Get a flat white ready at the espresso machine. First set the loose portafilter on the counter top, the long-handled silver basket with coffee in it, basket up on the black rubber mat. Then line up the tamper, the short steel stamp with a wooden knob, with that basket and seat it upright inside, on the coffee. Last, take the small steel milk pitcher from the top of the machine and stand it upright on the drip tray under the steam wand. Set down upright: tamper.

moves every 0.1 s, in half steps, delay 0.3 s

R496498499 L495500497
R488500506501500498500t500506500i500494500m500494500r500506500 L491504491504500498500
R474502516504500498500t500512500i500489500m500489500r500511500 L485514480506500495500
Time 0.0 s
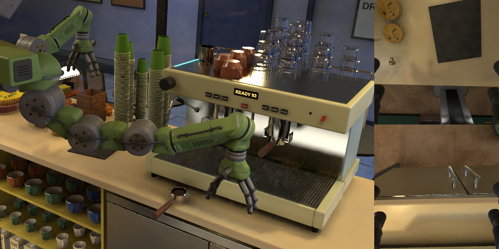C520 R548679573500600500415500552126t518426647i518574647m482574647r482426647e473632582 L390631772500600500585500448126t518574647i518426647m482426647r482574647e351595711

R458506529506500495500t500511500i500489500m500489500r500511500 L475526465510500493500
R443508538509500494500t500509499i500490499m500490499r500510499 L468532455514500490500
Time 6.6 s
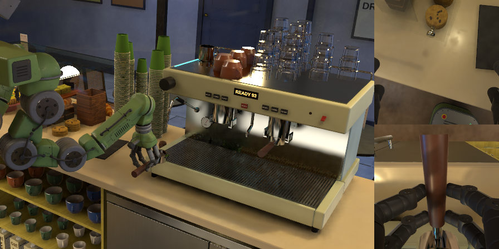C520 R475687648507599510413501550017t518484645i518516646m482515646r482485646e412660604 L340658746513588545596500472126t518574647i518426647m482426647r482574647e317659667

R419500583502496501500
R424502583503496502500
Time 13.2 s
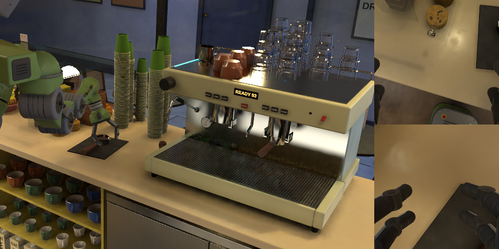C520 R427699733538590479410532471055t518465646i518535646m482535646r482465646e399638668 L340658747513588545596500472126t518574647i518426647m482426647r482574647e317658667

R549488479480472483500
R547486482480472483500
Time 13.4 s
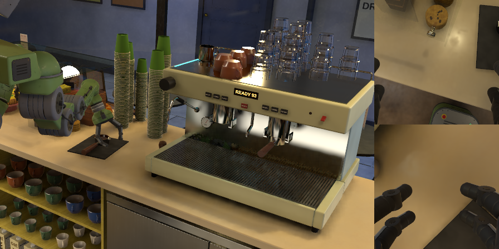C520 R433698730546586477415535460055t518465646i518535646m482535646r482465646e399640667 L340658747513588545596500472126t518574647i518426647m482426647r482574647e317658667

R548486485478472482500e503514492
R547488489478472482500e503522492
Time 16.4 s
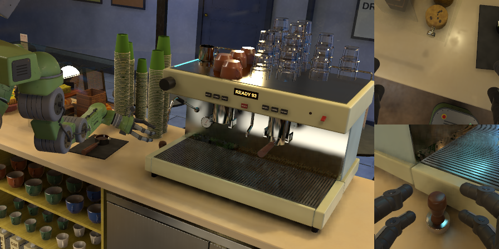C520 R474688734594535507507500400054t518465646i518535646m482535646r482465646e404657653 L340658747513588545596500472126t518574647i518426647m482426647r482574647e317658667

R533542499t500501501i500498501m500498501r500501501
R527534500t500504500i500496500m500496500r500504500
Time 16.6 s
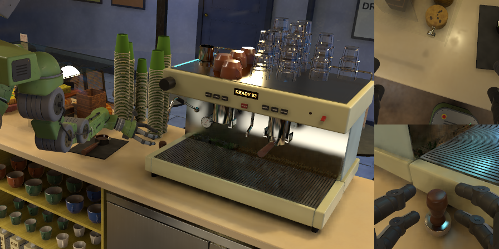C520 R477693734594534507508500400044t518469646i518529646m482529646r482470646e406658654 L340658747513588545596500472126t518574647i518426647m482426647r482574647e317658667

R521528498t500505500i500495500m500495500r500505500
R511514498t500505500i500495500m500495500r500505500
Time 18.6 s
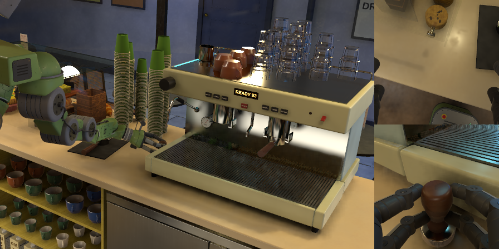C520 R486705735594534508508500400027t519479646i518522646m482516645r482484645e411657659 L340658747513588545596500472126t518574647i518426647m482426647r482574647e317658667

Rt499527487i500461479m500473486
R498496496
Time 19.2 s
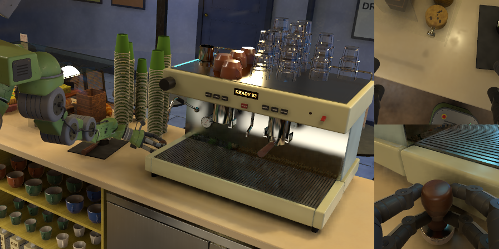C520 R486704735594534507508499400027t519479646i518522646m482515645r482486644e411657659 L340658747513588545596500472126t518574647i518426647m482426647r482574647e317658667

R451442514501480498500i500458476
R428444525502472497500 L498498496
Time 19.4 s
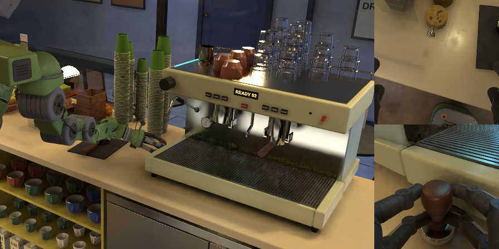C520 R486704735594534507508500400027t519479646i518522646m482515645r482486644e410657658 L340658747513588545596500472126t518574647i518426647m482426647r482574647e317658667

R410458534502468497500
R401472540502466497500
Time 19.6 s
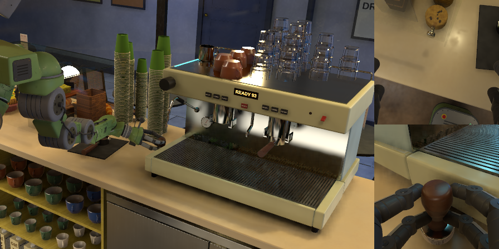C520 R484700736593534512512500401027t519479646i518522646m482515645r482486644e409659655 L340658747513588545596500472126t518574647i518426647m482426647r482574647e317658667

R398478543502466497500
R397484542503466495500
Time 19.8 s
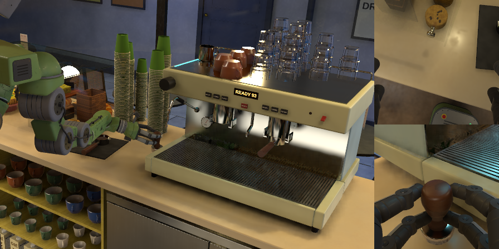C520 R477694739592534521522501402027t519479646i518522646m482515645r482486644e405661650 L340658747513588545596500472126t518574647i518426647m482426647r482574647e317658667

R397488542503466495500
R397490542502464497500
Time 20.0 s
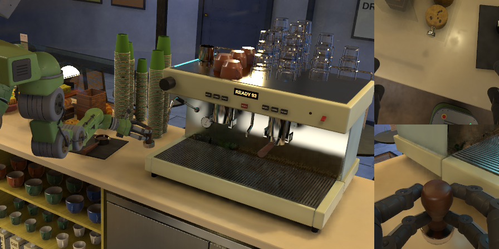C520 R466691743589533532534501406027t519479646i518522646m482515645r482486644e401663647 L340658746513588545596500472126t518574647i518426647m482426647r482574647e317658667

R398492543502464497500
R398496543502464497500t499530485
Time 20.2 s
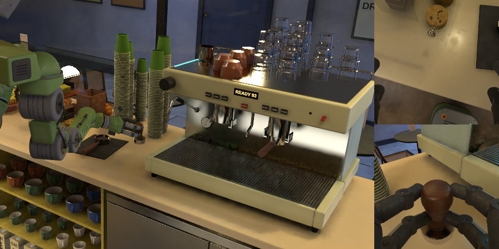C520 R455689749585531543545501411027t519479646i518522646m482515645r482486644e398664644 L340658747513588545596500472126t518574647i518426647m482426647r482574647e317658667

R398500543502466497500
R402502541502466497500
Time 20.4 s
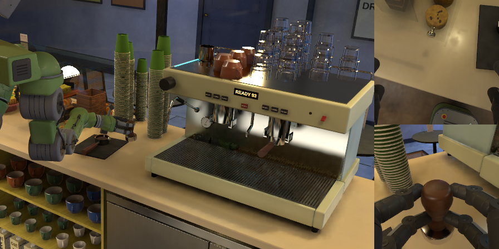C520 R444689754579530554556501417027t519479646i518522646m482515645r482486644e395665642 L340658747513588545596500472126t518574647i518426647m482426647r482574647e317658667

R410502537502468497500
R428500530502474497500
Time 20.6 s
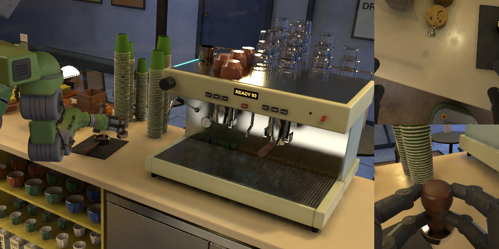C520 R433688759572528564566501425027t519479646i518522646m482515645r482486644e392666642 L340658747513588545596500472126t518574647i518426647m482426647r482574647e317658667

R451498521501482498500
R473498510500490500500
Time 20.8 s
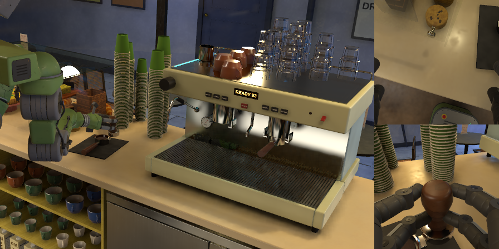C520 R423689764564527572575501433027t519479646i518522646m482515645r482486644e390666642 L340658747513588545596500472126t518574647i518426647m482426647r482574647e317658667

R489498502
hold
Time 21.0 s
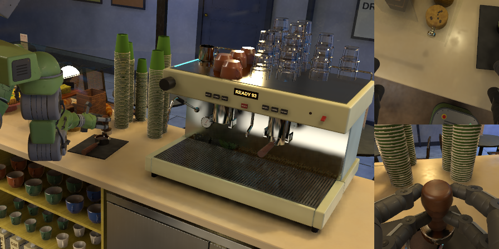C520 R414689768557526578581500441027t519479646i518522646m482515645r482486644e389667642 L340658747513588545596500472126t518574647i518426647m482426647r482574647e317658667

R501496496
hold
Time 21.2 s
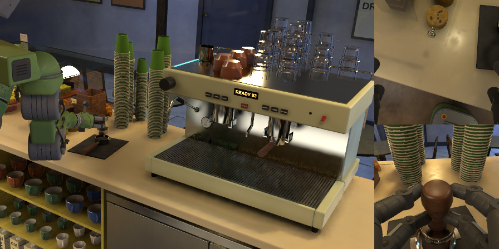C520 R411690769554526580583500444027t519479646i518522646m482515645r482486644e388666643 L340658747513588545596500472126t518574647i518426647m482426647r482574647e317658667

R501502496i501457475m501470484r501529485
R501510496
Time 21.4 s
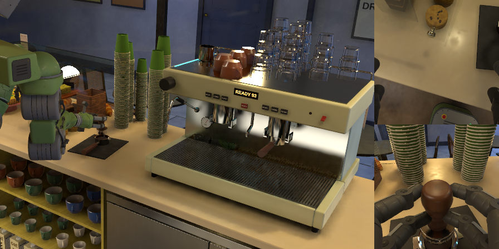C520 R410690770554526580583500444027t519479646i518522646m482515645r482486644e388666643 L340658747513588545596500472126t518574647i518426647m482426647r482574647e317658667

R501518496
R501518498i501458476m501470484r501528485
R501514496
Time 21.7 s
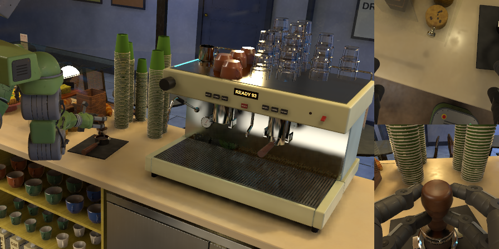C520 R410690769554526580583500444027t519479646i518522646m482515645r482486644e388666643 L340658747513588545596500472126t518574647i518426647m482426647r482574647e317658667

R499508494i501458475m501470484r501528485
R497506490
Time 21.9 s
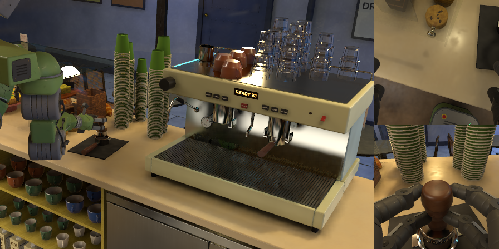C520 R410692769554526580583500444027t519479646i518522646m482515645r482486644e388667643 L340658747513588545596500472126t518574647i518426647m482426647r482574647e317658667

R495502489
R499500492499500502500
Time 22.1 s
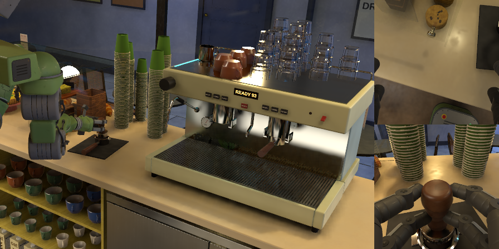C520 R410694770554526580583500444027t519479646i518522646m482515645r482486644e388667643 L340658747513588545596500472126t518574647i518426647m482426647r482574647e317658667

R501498498495500504500
R507502505490500507500
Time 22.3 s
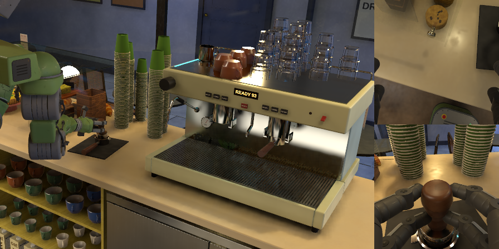C520 R410695769554526580583500444027t519479646i518522646m482515645r482486644e388668643 L340658747513588545596500472126t518574647i518426647m482426647r482574647e317658667

R509504509486500510500
R508504506490500507500
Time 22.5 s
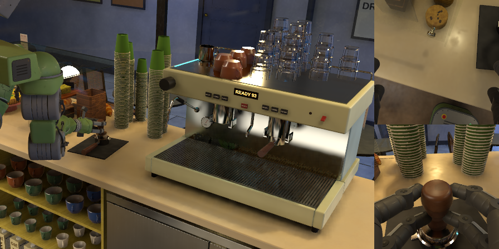C520 R410696769554526580583500444026t519479646i518522646m482515645r482486644e388668642 L340658747513588545596500472126t518574647i518426647m482426647r482574647e317658667

R502498501495498504500
R501500496i501458476m501471485r501528486
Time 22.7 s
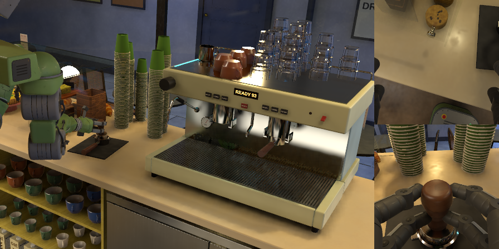C520 R410696769553531579583500444026t519479646i518522646m482514645r482486644e388666644 L340658747513588545596500472126t518574647i518426647m482426647r482574647e317658667

Ri501458476m501471485r501528486
Ri501458476m501471485r501528486
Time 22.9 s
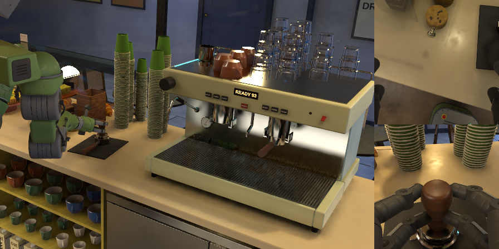C520 R411697771552536578583500444026t519479646i518522646m482514645r482486644e388664645 L340658747513588545596500472126t518574647i518426647m482426647r482574647e317658667

Ri501458475m501471484r501528485
R500500497t499516494i501477491m501484494r501515494
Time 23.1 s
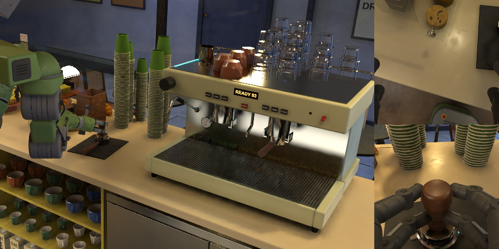C520 R411697771551537578584500445027t519479646i518522646m482514645r482486644e388664645 L340658747513588545596500472126t518574647i518426647m482426647r482574647e317658667

Rt500501500i500499500m500499500r500501500
Rt500499500i500501500m500501500r500499500
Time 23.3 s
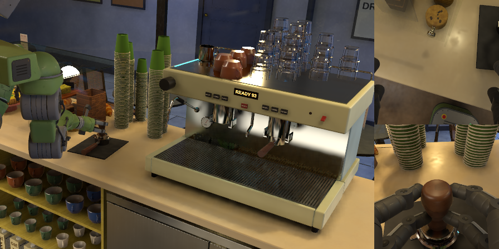C520 R411697770551537578584500445027t519479646i518522646m482514645r482486645e389664645 L340658747513588545596500472126t518574647i518426647m482426647r482574647e317658667

Rt500499500i500501500m500501500r500498500
Rt500499500i500501500m500502500r500498500
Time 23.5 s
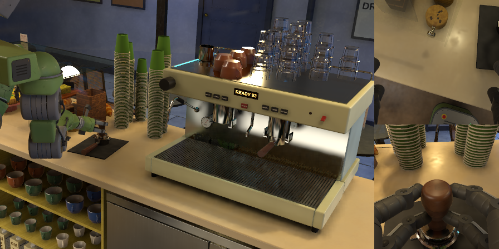C520 R411697771551537578584500445027t519479646i518522646m482515645r482486645e389664646 L340658747513588545596500472126t518574647i518426647m482426647r482574647e317658667

Rt500498500i500502500m500503500r500497500
Rt500495500i500504500m500510501r500490501
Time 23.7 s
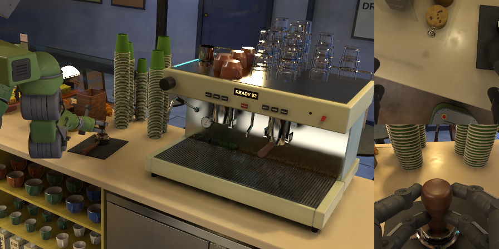C520 R411698771551537578584500445031t519477647i518524647m482516645r482485645e388664646 L340658747513588545596500472126t518574647i518426647m482426647r482574647e317658667

Ri500503500m500511501r500488501
R502498497t500499500i500501500m500508501r500491501
Rm500503500r500496501
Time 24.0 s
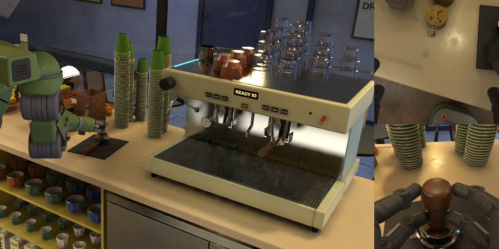C520 R411697770551537578584500445033t519476647i518525647m482517645r482483645e388664645 L340658747513588545596500472126t518574647i518426647m482426647r482574647e317658667

R497494490t500495500i500505500m500506500r500494501
R489486477t500489500i500511500m500511500r500489500
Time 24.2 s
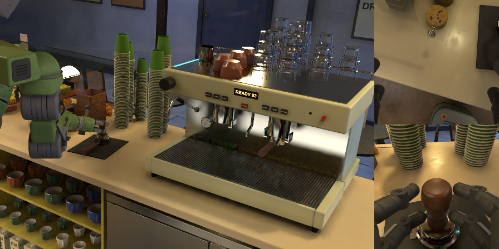C520 R411697771551537578584500445039t519472647i518527647m482524646r482477646e388664646 L340658747513588545596500472126t518574647i518426647m482426647r482574647e317658667

R483474466t500485500i500516500m500516500r500485500
R482462456t500487500i500514500m500514500r500486500
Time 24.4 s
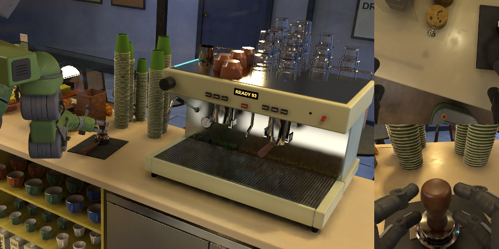C520 R411697771551537578584500445039t519473647i518527647m482527647r482473646e389664645 L340658747513588545596500472126t518574647i518426647m482426647r482574647e317658667

R500454456500502500500t500499500i500501500m500501500r500498500
R530446465501504498500t500498500i500502500m500502500r500498500
